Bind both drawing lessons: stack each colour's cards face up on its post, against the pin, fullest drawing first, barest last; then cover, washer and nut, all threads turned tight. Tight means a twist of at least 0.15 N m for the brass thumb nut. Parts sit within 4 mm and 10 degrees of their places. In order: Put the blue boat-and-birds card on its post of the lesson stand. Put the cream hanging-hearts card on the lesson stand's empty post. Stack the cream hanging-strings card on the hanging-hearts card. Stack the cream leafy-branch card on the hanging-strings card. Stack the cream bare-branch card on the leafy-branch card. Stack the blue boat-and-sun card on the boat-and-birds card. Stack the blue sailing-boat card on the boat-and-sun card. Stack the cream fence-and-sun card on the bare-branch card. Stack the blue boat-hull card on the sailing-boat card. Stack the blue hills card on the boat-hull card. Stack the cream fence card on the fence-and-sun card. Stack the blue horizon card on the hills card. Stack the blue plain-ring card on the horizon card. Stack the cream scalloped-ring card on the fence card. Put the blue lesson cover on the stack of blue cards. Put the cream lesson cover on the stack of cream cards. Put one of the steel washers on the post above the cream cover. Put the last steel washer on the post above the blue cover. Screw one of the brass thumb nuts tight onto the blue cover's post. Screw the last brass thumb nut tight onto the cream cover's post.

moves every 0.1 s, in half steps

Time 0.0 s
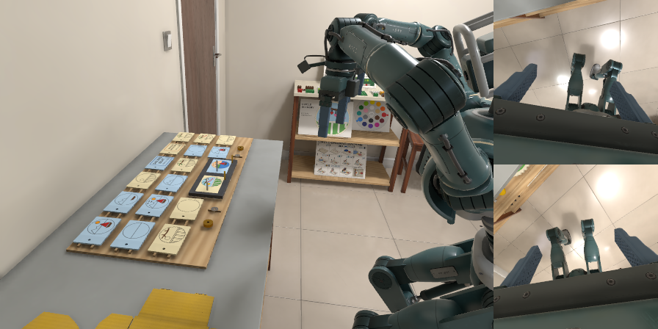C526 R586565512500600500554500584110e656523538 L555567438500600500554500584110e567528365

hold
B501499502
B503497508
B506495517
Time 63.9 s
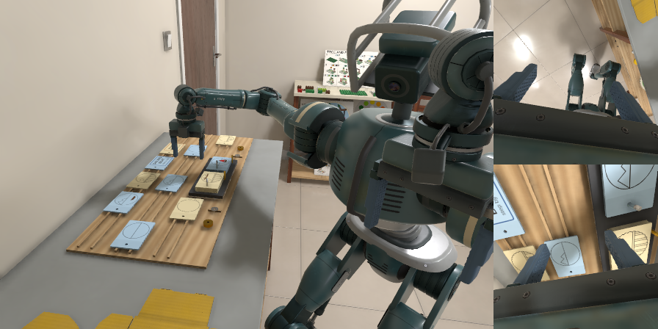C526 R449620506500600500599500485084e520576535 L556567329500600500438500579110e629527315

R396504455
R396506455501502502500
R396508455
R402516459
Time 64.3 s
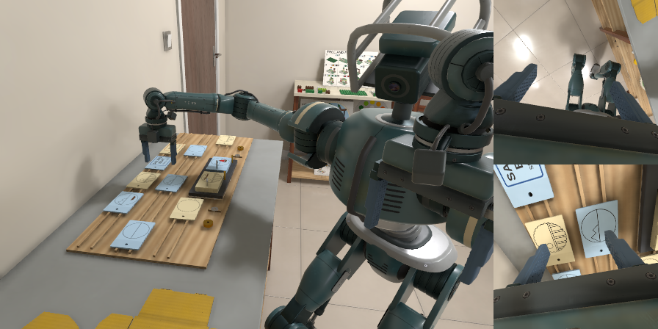C526 R427622496501600499599499484084e498577523 L556567329500600500438500579110e629527315

R409526461
R430534470
R458536484
R482528496
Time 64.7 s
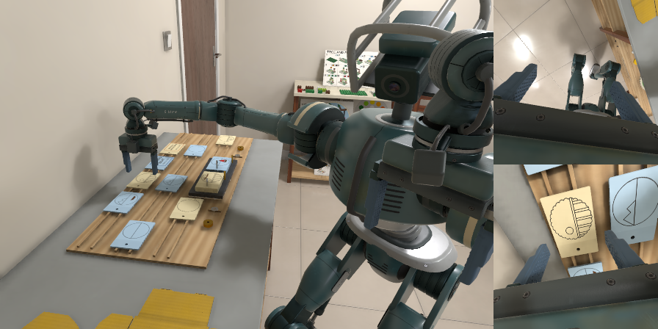C526 R414629491500600500599500485084e486580511 L556567328500600500438500579110e629527315

R494514500501502502500
hold
hold
hold
hold
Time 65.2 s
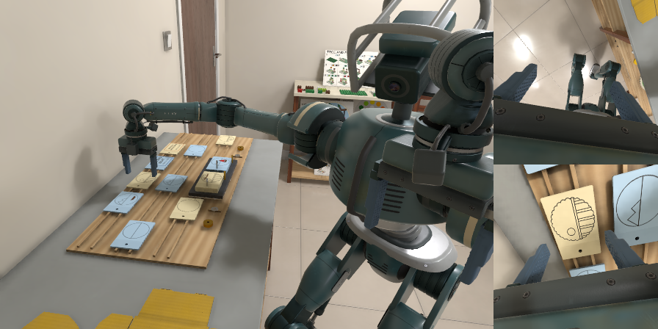C526 R414630491500600500599500484084e486580510 L556567328500600500438500579110e629527315

R500516500
R502534499
R502536499
R500530500
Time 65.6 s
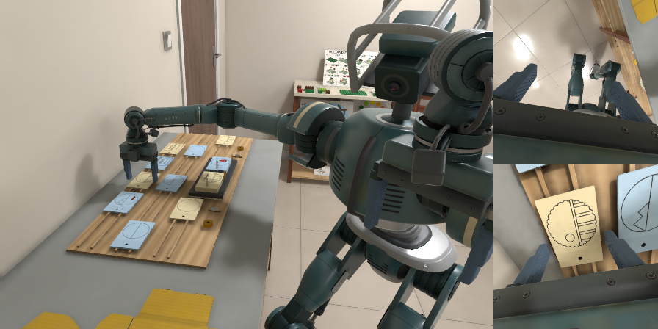C526 R414636491500600500599500484084e486581511 L556567329500600500438500579110e629527315

R500516500
hold
hold
R500500500500500500460
R500500500500500500460
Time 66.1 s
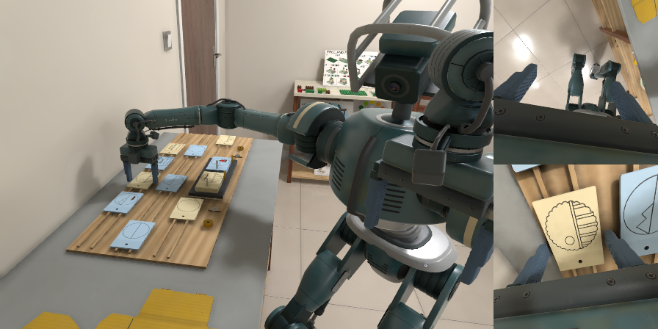C526 R414637491500600500599500484082e486581511 L556567328500600500438500579110e629527315

R500500500500500500460
R500500500500500500460
R500496500500500500490
R500482500500500500490
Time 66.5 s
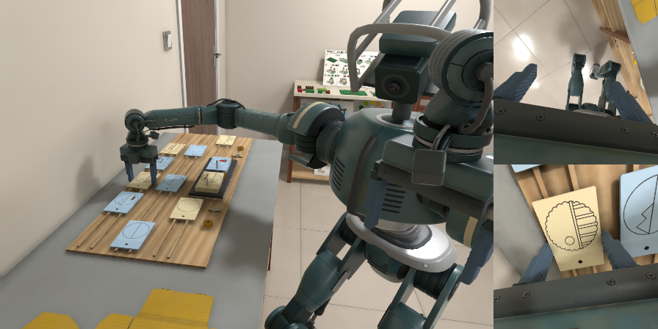C526 R414637491500600500599500484073e486581511 L556567329500600500438500579110e629527315

R504464499500500500490
R520446497
R541434496500498500500
R566442495
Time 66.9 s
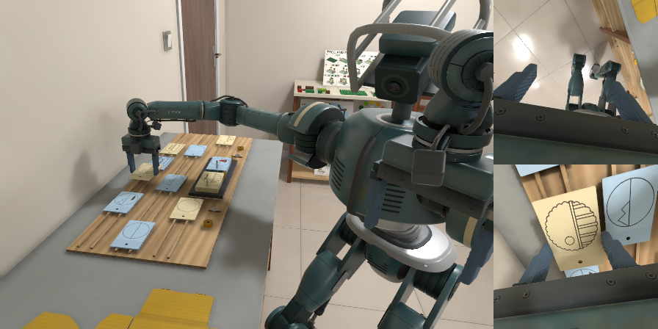C526 R418626490499600500599501484073e489579514 L556567328500600500438500579110e629527315

R584458491499496498500
R596472488499496498500e558494553
R600482489499496498500e558496549
R602490488499496498500e561498546
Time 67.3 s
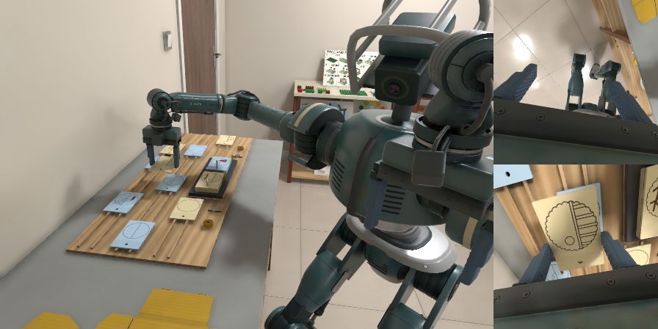C526 R437619488499600500599501487073e502577525 L556567328500600500438500579110e629528316

R602496488499496498500
R602500488499496496500
R600502489499496496500
R593506487
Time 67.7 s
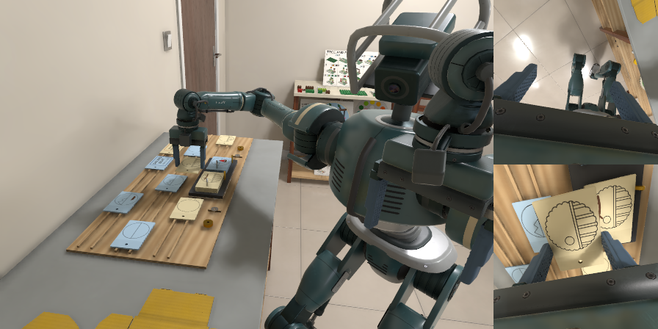C526 R459619485499600500599501490073e515576533 L556567329500600500438500579110e629528316

R581512489499498498500
R555520493
R530524495e520508508
R512516498e507504502
